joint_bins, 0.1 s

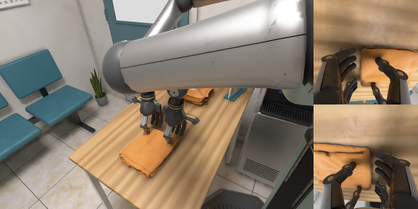R joints 80 25 -119 90 -53 -4 -100, 483 -116 44, -4 10 -99, -28 -96 -8, 45, tips 0 -33 145, 23 31 146, 0 30 147, -23 31 147. L joints 74 -10 -115 84 -70 -18 78, 379 -87 43, 8 6 -100, 29 95 8, 46, tips 0 32 145, 23 -31 146, 0 -31 147, -23 -31 146. Torso joints 844. Base. Camera 245 423 618, 28 -74 -61, -95 -29 -8

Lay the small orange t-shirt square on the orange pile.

127 127 128 127 129 128 127 93 128 128 128 128 128 128 128 128 128 128 128 128 127 128 127 127 129 128 127 92 128 128 128 128 128 128 128 128 128 128 128 128 128 128 128 128
